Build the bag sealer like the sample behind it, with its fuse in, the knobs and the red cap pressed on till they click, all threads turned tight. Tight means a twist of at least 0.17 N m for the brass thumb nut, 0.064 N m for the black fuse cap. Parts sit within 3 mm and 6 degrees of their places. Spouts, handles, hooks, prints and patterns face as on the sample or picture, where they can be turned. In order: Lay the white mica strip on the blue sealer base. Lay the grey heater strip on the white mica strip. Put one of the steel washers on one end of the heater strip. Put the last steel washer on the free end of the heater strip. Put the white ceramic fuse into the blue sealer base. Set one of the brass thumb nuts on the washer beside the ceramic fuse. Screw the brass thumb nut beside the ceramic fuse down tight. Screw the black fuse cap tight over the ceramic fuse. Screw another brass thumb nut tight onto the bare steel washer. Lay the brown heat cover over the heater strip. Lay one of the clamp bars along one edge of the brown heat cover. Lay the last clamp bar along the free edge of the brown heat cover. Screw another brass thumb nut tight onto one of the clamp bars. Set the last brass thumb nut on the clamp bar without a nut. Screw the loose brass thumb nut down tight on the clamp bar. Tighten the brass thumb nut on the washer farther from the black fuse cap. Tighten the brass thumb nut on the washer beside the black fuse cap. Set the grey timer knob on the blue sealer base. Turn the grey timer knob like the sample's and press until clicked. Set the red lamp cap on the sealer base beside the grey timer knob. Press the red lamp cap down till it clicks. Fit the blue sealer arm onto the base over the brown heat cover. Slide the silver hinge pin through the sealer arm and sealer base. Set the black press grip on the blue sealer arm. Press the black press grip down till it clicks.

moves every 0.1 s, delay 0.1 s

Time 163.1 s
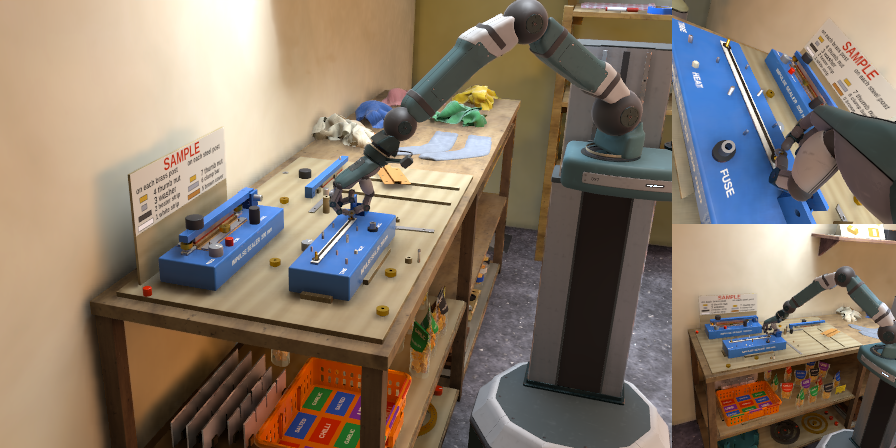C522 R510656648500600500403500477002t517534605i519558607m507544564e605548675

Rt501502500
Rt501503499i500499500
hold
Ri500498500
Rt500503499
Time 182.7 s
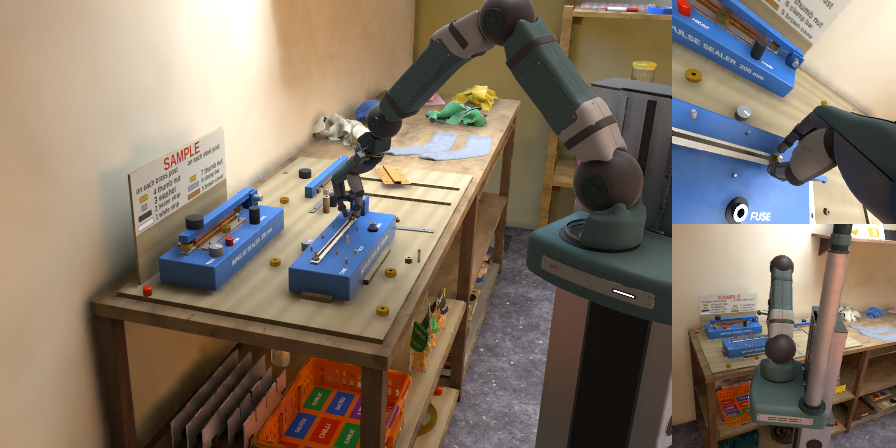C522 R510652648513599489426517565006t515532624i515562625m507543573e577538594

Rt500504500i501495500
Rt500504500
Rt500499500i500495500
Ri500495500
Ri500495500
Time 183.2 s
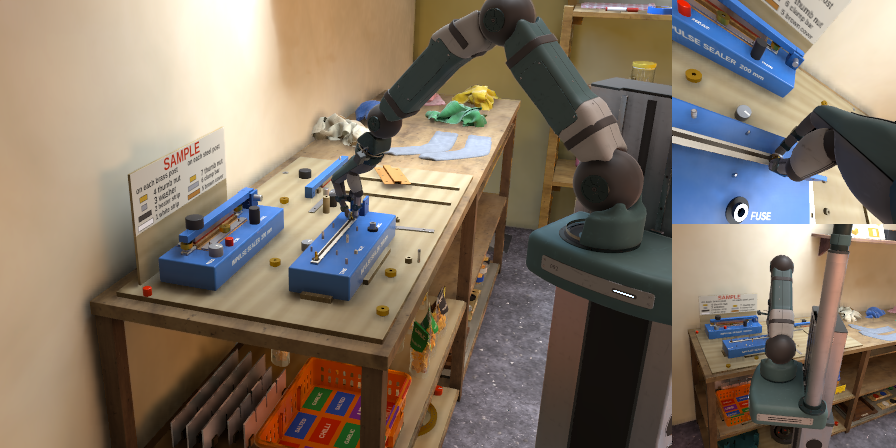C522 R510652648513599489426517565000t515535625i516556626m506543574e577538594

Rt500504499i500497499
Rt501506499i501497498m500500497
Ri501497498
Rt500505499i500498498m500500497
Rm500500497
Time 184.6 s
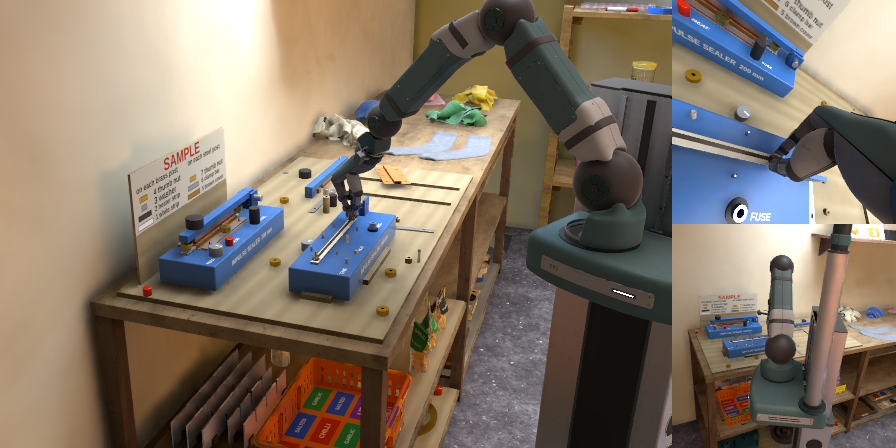C522 R510652648513599489426517565000t515535624i516553626m507544568e577538594

R501497499
hold
R501497499
R501497499
hold
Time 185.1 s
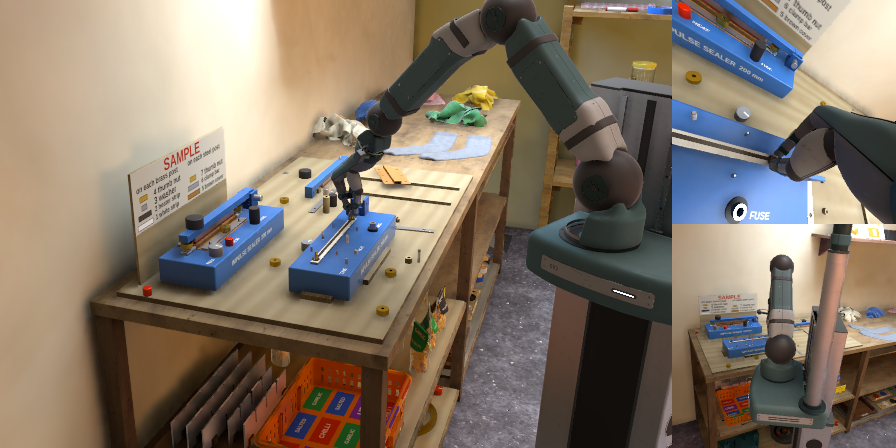C522 R510651648512599489426517565000t515536624i516553626m507544568e578537593

R501498500t501503499i500499499
R501497500i500499499
R501496499i500499498
R501496499
R500496499
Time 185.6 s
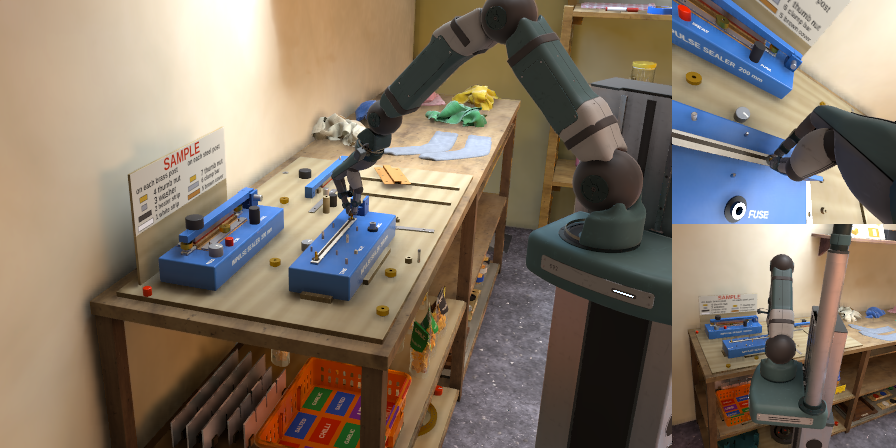C522 R510650648513599489426517565000t515538624i516554626m507544568e578537593

R500495500
R500494500
R500493500i500498500
R500492500
R500492500
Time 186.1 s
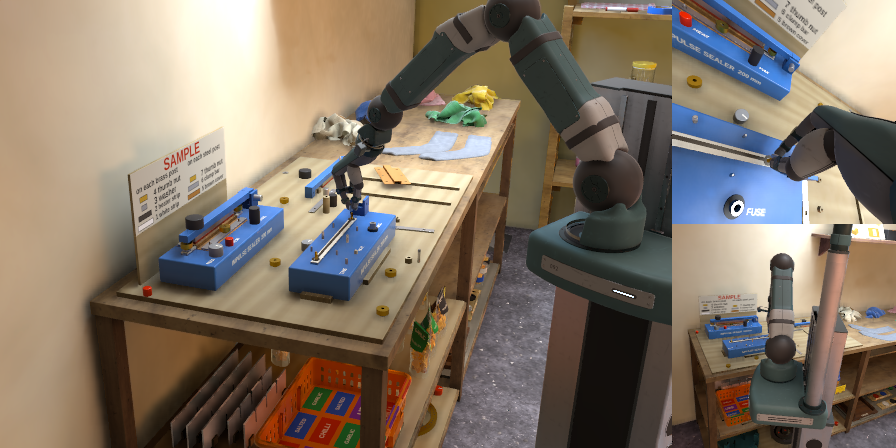C522 R510647648513599489426517565000t515538624i516553625m507544568e579536592

R500495500
hold
hold
R494499508502500502500
R487499516504500504500
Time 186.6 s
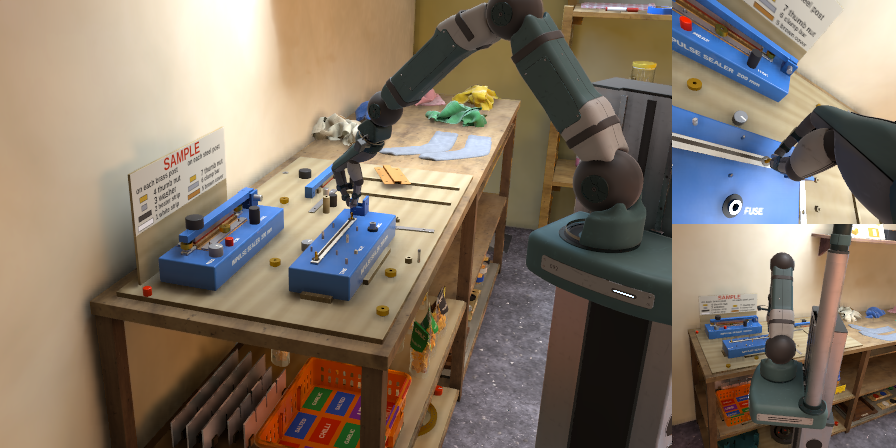C522 R510645648512599489426517565000t515538624i517553625m507544568e580535592

R478507525505501506500
R473516532506501507500
R471522535508501508500
R470525536508501509500
R471527535508501509500
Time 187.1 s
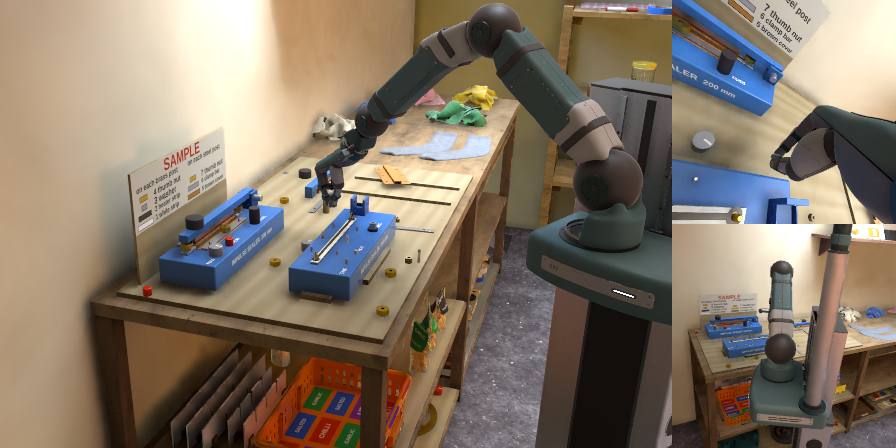C522 R497652664501600499426501567000t515538624i517553625m507544568e573544599

R473529532508501508500
R479529525506501507500
R486526517505500505500
R493519508503500503500
R498513503
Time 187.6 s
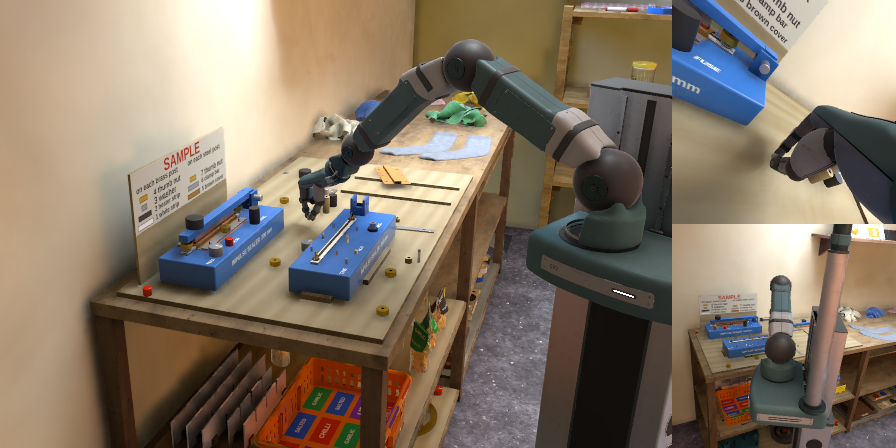C522 R485666677490599510427486567000t515538624i517553625m507544568e564561608

R500506500
hold
R500500500
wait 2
Rt500501500i500499500
Rt500499500i500501500
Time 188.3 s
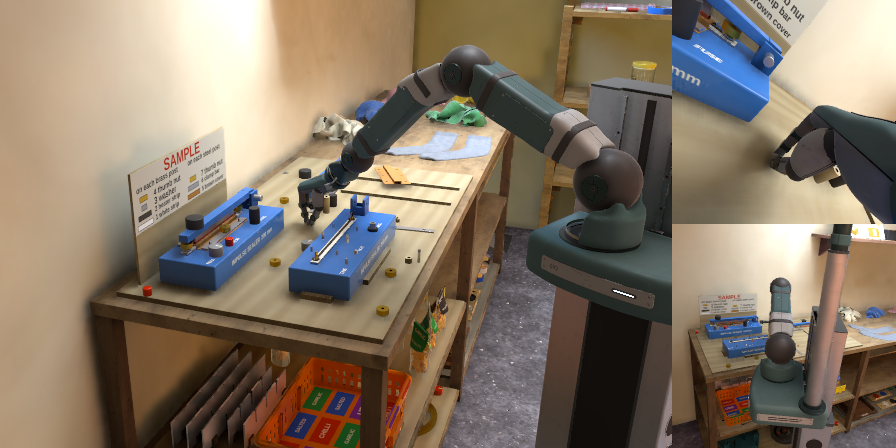C522 R485669678489599510428485568000t515538624i517553625m507543568e563564609

R500499500t500496500i500503500
Rt500494500i499506500
R500498500t500484500i499518500m500500502
Rt500487501m500499503
R500498500m500499503
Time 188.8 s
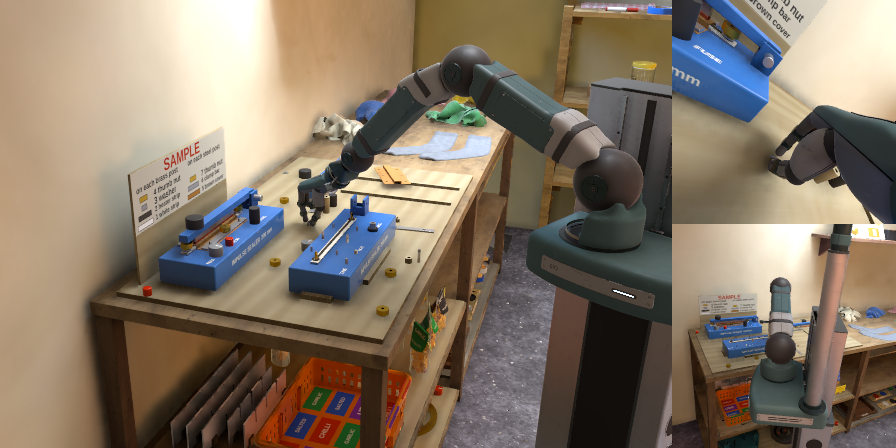C522 R485668678489599510428485568006t515531624i516560625m507544569e564564609

R500498500m500500502
R502494501498500498500t500498500m500501503
R504491501496501495500t500499500
R506486502493501493500
R507485502492501492500i500501500
